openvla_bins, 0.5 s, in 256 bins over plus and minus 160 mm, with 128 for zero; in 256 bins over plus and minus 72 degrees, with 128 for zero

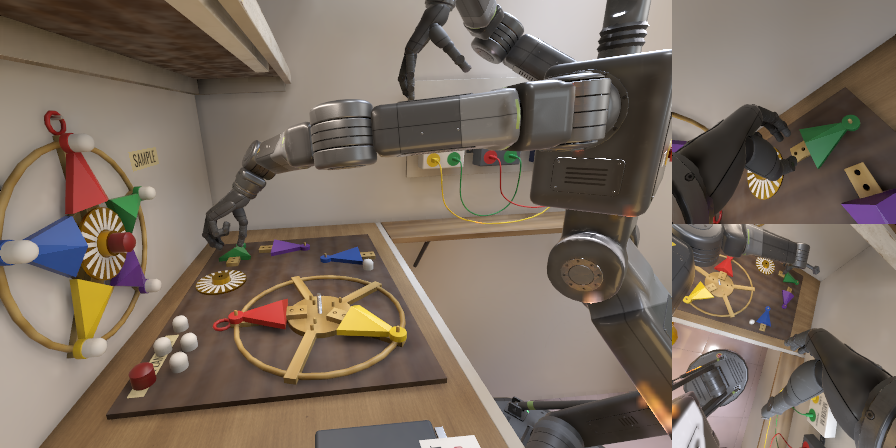R 211 -298 683, 44 87 21, -87 35 35, 96, tips 15 -12 123, 21 106 124, 4 106 125, -13 107 122, -28 104 102. L -261 46 803, 5 95 31, 99 -8 8, 32, tips 15 -23 124, 24 -70 125, 6 -70 125, -10 -41 66, -21 -40 59. Base. Camera 1211, -4 -95 -31

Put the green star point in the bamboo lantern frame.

128 128 128 128 128 128 255 128 128 128 128 128 128 128 128 128 128 128 128 128 128 128 128 132 130 127 129 128 85 128 128 128 128 128 128 128 128 128 128 128 128 128 128 128 128 128 128
